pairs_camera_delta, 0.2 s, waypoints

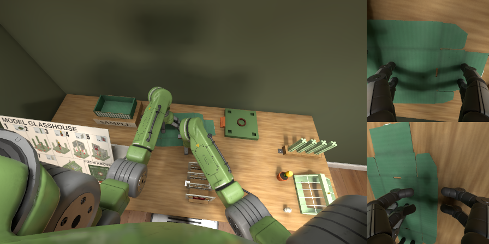R 29 94 827, -1 27 96, 4 96 -27, 48, tips 18 -32 130, 18 32 130, -18 32 130, -18 -32 131. L -91 31 868, 0 49 87, -100 4 -2, 126, tips 18 74 147, 18 -74 146, -18 -74 147, -18 74 146. Base. Head 8 60. Camera 1560, 0 -50 -87

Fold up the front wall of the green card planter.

R: position x=+0 y=+6 z=+14 rotation rx=-0.5 ry=-0.2 rz=+0.1 grip=-1 thumb thumb_x=+0 thumb_y=-1 thumb_z=+1 index index_x=+0 index_y=+0 index_z=+0 ring ring_x=+0 ring_y=+0 ring_z=+0 | L: position x=-3 y=+9 z=+9 rotation rx=-0.7 ry=-1.7 rz=+1.1 grip=-8 thumb thumb_x=+0 thumb_y=-4 thumb_z=+2 index index_x=+0 index_y=+13 index_z=+4 middle middle_x=+0 middle_y=+6 middle_z=+2 ring ring_x=+0 ring_y=-4 ring_z=+2 | base forward=+1 left=+0 turn_left=+0.0 | head pan=+0.0 tilt=-0.2
